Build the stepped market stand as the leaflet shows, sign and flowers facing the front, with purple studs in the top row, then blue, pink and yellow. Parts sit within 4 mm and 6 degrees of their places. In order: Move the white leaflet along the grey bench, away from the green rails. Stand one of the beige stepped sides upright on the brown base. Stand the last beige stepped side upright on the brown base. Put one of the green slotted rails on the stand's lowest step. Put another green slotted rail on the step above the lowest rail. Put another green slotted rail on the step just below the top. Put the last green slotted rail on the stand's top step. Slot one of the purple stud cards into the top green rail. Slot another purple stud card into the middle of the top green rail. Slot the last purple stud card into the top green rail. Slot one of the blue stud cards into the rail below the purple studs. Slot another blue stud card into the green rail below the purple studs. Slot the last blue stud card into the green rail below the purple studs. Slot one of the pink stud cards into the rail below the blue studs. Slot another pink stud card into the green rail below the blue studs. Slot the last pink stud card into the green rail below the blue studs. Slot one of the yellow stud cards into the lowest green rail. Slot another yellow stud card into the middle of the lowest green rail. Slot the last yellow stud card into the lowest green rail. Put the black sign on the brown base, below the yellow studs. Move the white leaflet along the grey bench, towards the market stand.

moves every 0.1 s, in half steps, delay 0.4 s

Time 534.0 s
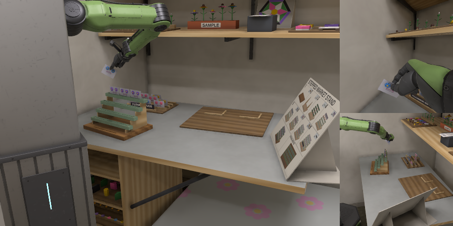C517 R422567674438574526516480597000t521545623i522558626m505534578r491533567e489505586

R518518431491534483500
R539524429485534475500
R556530432482532467500
R569536435477526460500
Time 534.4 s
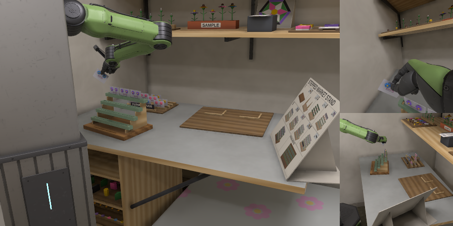C517 R415570661442571540541484590000t521545623i522558626m505534578r491533567e491522578

R576540439474522457500
R580542446473518456500
R583542452473516456500
R574538465475510463500
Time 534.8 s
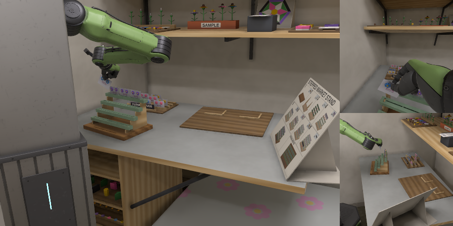C517 R422575646467583544560483578000t521545623i522558626m505534578r491533567e489533571

R559532478479506472500
R538526492487504485500
R521520498494502492500
R508512500
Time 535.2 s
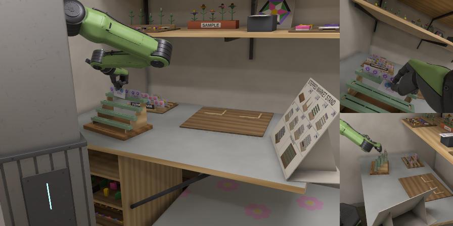C517 R440584633501595530564476573000t521545623i522558626m505534578r491533567e490535567

R503504500499500499500
hold
hold
R499502501497504500500
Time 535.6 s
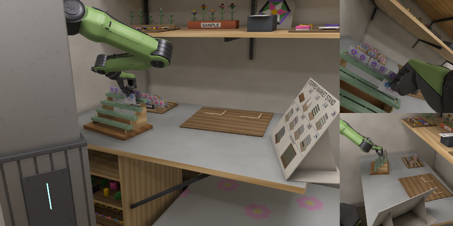C517 R450590630515597520563475573000t521545623i522558626m505534578r491533567e490535565

R500506503497506500500
R500508503497506500500
R501508501499502501500
R500506500
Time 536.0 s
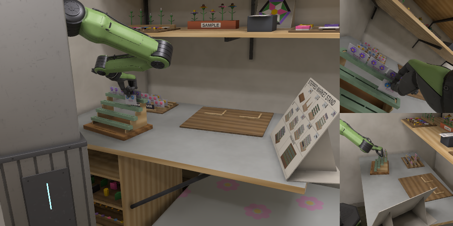C517 R450590630516597519563475573000t521545623i522558626m505534578r491533567e490536565

R499504499499500501500
R496502502
R496502504
R501502501504500504500
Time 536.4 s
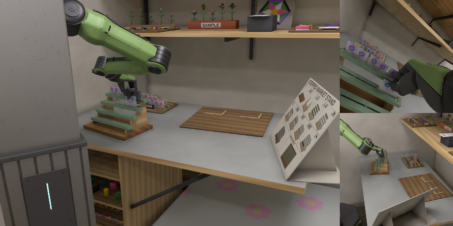C517 R451592630516597517566477572000t521545623i522558626m505534578r491533567e488541563

R504504496509500508500
R507504496507500507500
R507504498506500505500
R504502501
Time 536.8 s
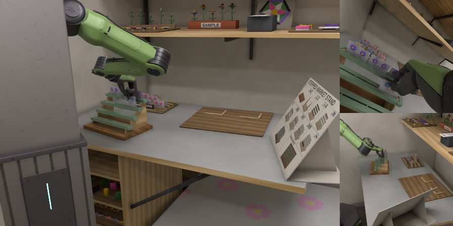C517 R450593631515597517566478571000t521545623i522558626m505534578r491533567e487542563

hold
hold
hold
hold
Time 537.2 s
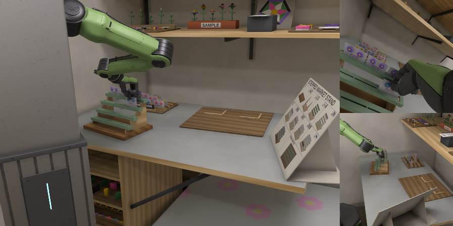C517 R451594630510597522567477570000t521545623i522558626m505534578r491533567e491535564

R500504500
R500512500e500508500
R500512500e501510501
hold
hold
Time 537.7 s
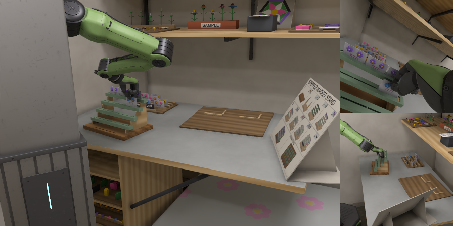C517 R451594630510597522567477570000t521545623i522558626m505534578r491533567e491534564

hold
hold
Rt503493501i500499500
Rt504488502i500499500
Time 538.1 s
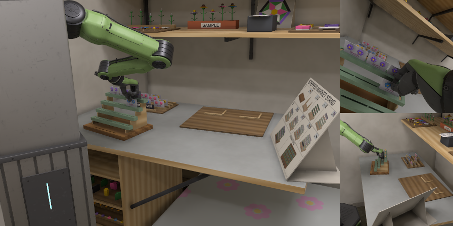C517 R451596630510597522567477570000t521545623i522558626m505534578r491533567e491536564

Rt506485502i500500499
Rt502492501i500501500
Rt498500500i500501500
Rt495504500
hold
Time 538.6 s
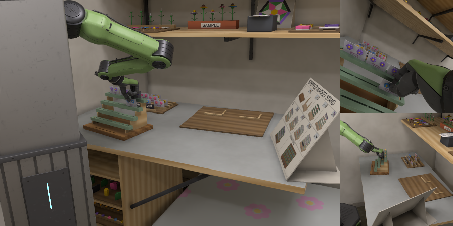C517 R451596630510597522567477570000t524538624i522558626m505534578r491533567e491536564

Rt497502500
hold
hold
hold
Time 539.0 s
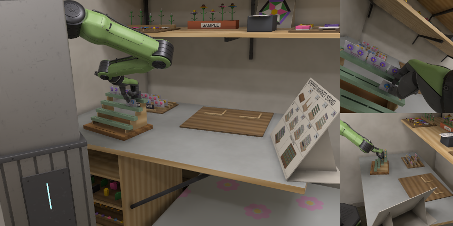C517 R451596630510597522567477570000t522535625i522559626m505534578r491533567e491536564

R500498500
R503496500503498500500
R504494504
R504494507503500497500
R504494507
R504498504
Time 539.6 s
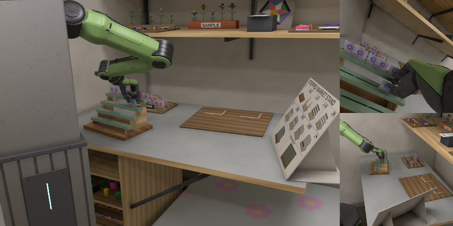C517 R452596630510597522567477570000t520536625i522559626m505534578r491533567e491536564

R503500503
R500500500
R496498496
R493498490499498501500
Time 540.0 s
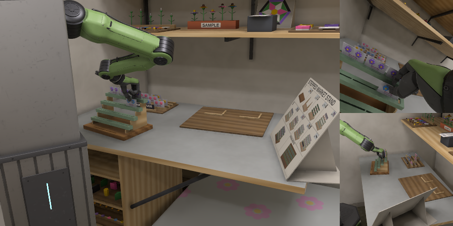C517 R453594632511596524567475570000t520536625i522559626m505534578r491533567e492533566

R493500490
R494502492499500501500
R496502496
R497500497
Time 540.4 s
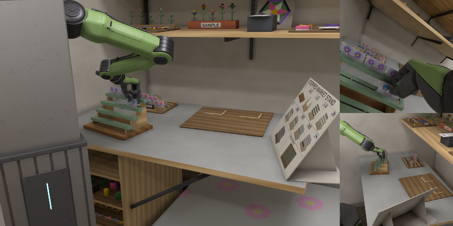C517 R453594631511596524567475570000t520536625i522558626m505534578r491533567e492533566

hold
R499498499
R499494499
R497488497501500499500
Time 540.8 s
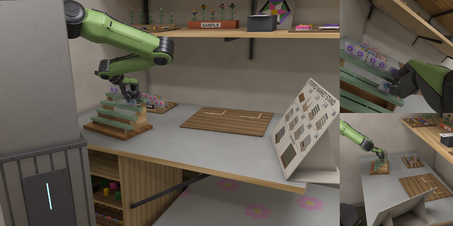C517 R451595630510597523566476571000t520536625i522558626m505534578r491533567e492533565

R497480494504500498500
R496476493504500498500
R496484496
hold
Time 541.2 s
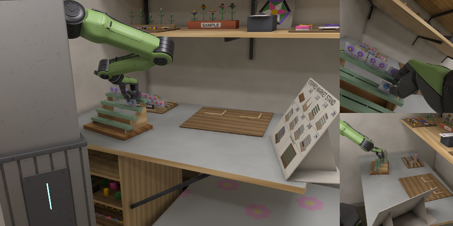C517 R451594630510597523566476571000t520536625i522558626m505534578r491533567e492533566

hold
hold
hold
hold
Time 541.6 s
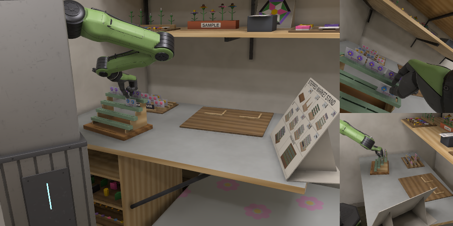C517 R450590629511596526566473570000t520536625i522558626m505534578r491533567e493529568

R500490500e500484503
R500472500e500468503
R500458500e500456503
R500452500e500452503
R500456500e500454503
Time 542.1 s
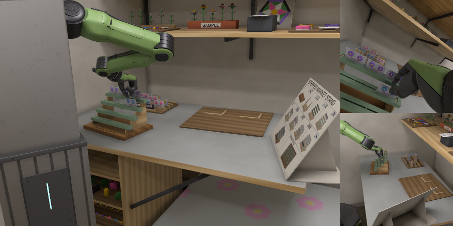C517 R450590629511596526566473570000t520536625i522558626m505534578r491533567e493530568

R500466500e501464501
R501484499
hold
hold
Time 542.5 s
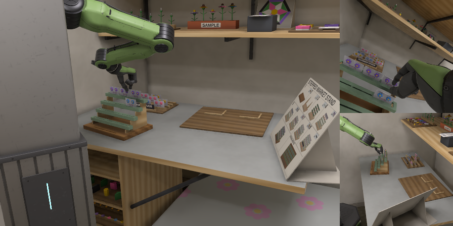C517 R450581629511596526566473570000t520536625i522558626m505534578r491533567e493521568

hold
hold
R519496504500504492500
R541496506499512483500
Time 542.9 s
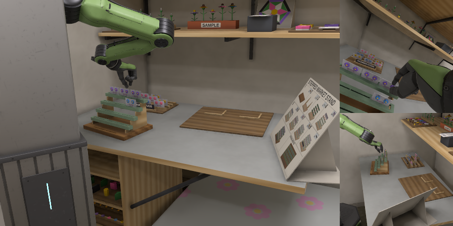C517 R451578628511596526566473570000t520536625i522558626m505534578r491533567e493517568

R562496506498520476500
R580494509498524470500
R595494507496528466500
R605494505495532465500
R609500503493534466500
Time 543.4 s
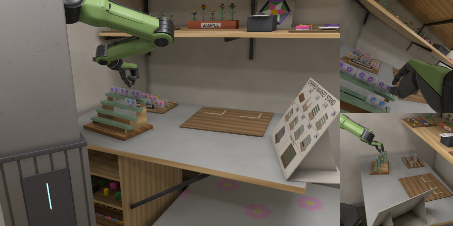C517 R455577629518595525567470568000t520536625i522558626m505534578r491533567e493516569

R612506503492532468500
R615512503492530473500
R615518503492526479500
R613524502491522486500
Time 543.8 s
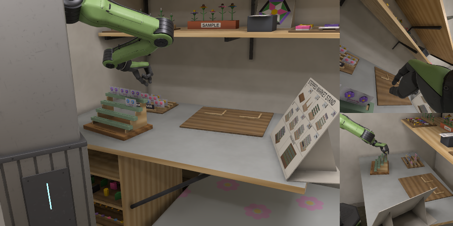C517 R476576630545588515571455554000t520536625i522558626m505534578r491533567e492516569

R612528500493518490500
R610530499494514495500
R610530499496512496500
R613530496497508500500
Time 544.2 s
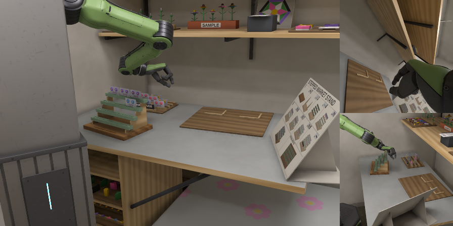C517 R501579630563578498572443541000t520536625i522558626m505534578r491533567e492519569

R614528495499504501500
R613522491500502503500
R614516486502500504500
R614510483503496506500
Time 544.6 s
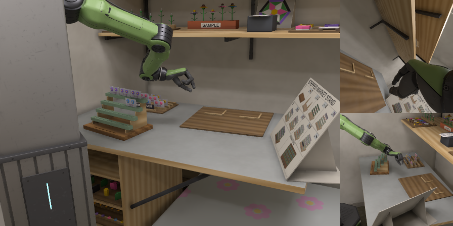C517 R526585630566574485573442535000t520536625i522558626m505534578r491533567e491522568

R611504481504494507500
R591498481506494505500
R567492484504496504500
R543492489503496503500
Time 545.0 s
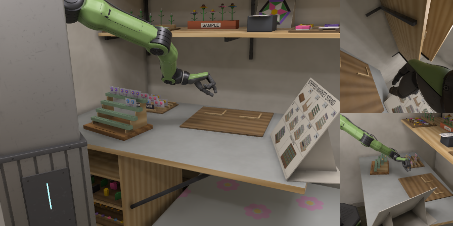C517 R551590628564575482576443533000t520536625i522558626m505534578r491533567e490524568

R525494493504496501500
R511496497
hold
hold
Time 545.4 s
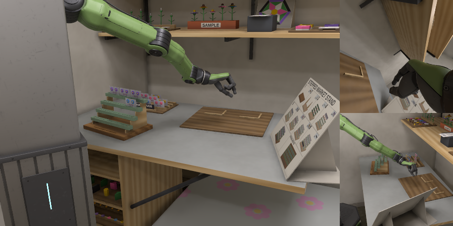C517 R572590624561578486577446534000t520536625i522558626m505534578r491533567e488525570

hold
B500500505
B501500519
B502500537
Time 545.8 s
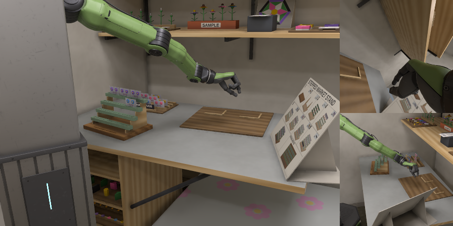C517 R575590623560579488577446534000t520536625i522558626m505534578r491533567e489525570

R494498506 B503500551
B503500556
B503500552
B502500538
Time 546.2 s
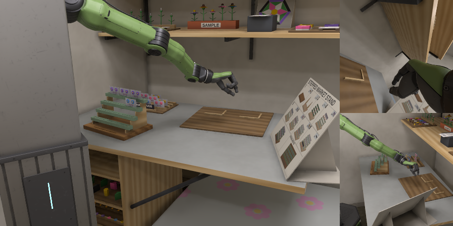C517 R571590629561579491576446537000t520536625i522558626m505534578r491533567e487525572

B502500518
R504502495 B508500503
R507502495 B522500498
B536500502
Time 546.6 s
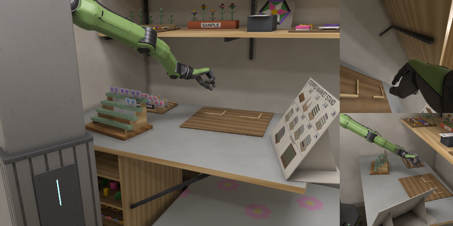C517 R548589659562579500569446548000t520536625i522558626m505534578r491533567e475525588

B546501507
B548501508
B541501506
B528501504
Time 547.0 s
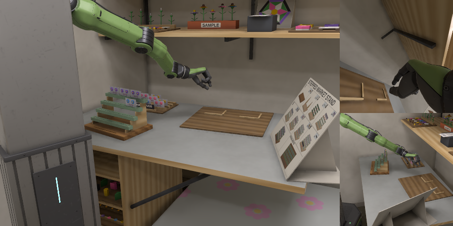C517 R545590662561579501569446548000t520536625i522558626m505534578r491533567e471525593

B511501504
B502501511
R501498494500500500500 B500501524
R497498502 B502501540
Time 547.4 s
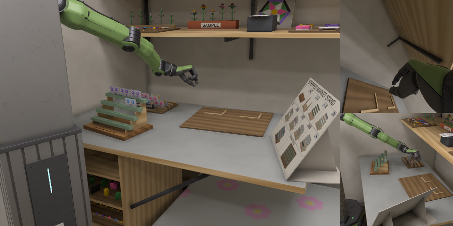C517 R529590681562579501568446550000t520536625i522558626m505534578r491533567e458525609

R491500508 B503501554
B504501562
B504501566
R501498497 B504501564
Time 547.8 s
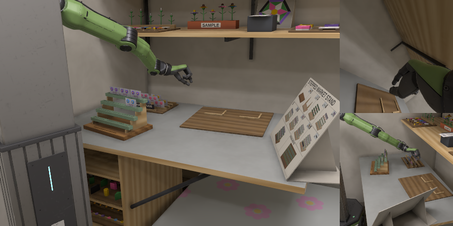C517 R521590690561579505565446553000t520536625i522558626m505534578r491533567e452525615

R499498498 B503501557
B502501545
R502500499 B502501530
R506500498 B501501512
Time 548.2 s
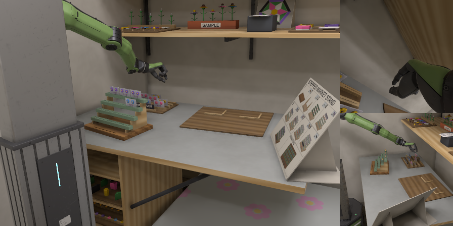C517 R485590718559579516554446565000t520536625i522558626m505534578r491533567e434525630

R507500496 B499501493
B495501475
R506500499 B491501458
R508500498 B489501446
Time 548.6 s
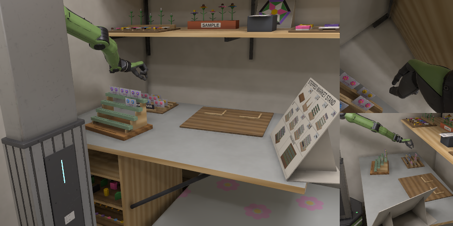C517 R460589731557579523545446571000t520536625i522558626m505534578r491533567e418525639

B487502439
R501500497 B487502437
B488501443
B490501452
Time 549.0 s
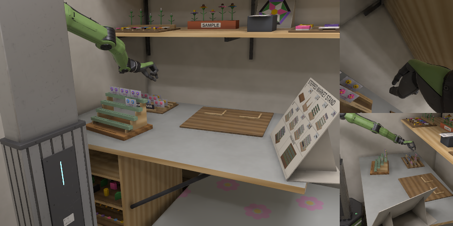C517 R481590720559579518552446567000t520536625i522558626m505534578r491533567e427525634

B492501464
R497498502 B496501481
R495498503
R492498505
